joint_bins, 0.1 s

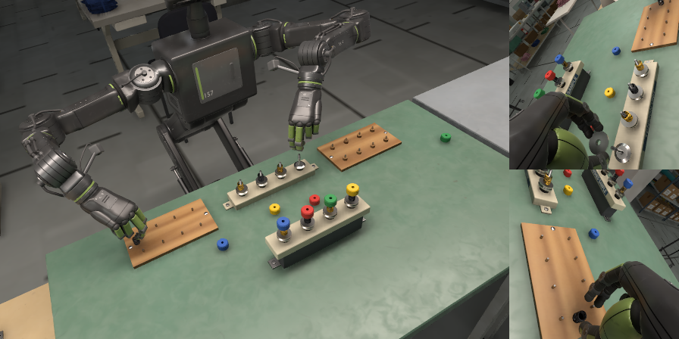R joints 60 86 -48 92 109 -72 -34, 435 -454 58, -1 0 -100, 78 62 -1, 25, tips 15 27 124, 24 67 126, 6 67 125, -10 40 66, -22 39 60. L joints 104 33 -87 101 92 -61 19, 487 16 118, 2 -2 -100, -62 79 -3, 25, tips 15 -27 124, 24 -67 125, 6 -67 124, -10 -42 56, -22 -42 51. Torso joints 277. Base. Camera 1113 -468 743, -65 35 -67, 55 83 -10

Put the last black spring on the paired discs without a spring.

127 128 128 128 128 129 128 68 128 128 128 128 128 128 128 128 128 128 128 128 128 128 128 128 128 128 128 128 128 128 27 128 128 128 128 128 128 128 128 128 128 128 128 128 128 128 128 128 128 128
